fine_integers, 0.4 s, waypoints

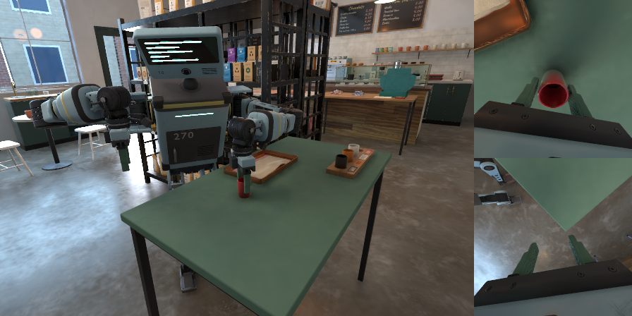R 462 -280 153, 1 -1 -100, 100 2 1, 60. L 541 97 39, 1 1 -100, 100 0 1, 55. Base. Camera 1292 -172 437, -89 29 -34, 32 95 -3
46153,-28014,15289,21855,22364,-61,6016,54100,9664,3939,-22158,-22191,-217,5536,0,0,0

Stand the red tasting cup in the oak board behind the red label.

46153,-28014,15287,21855,22363,-61,6016,54110,9664,4248,-22158,-22191,-216,3593,9,-15,0
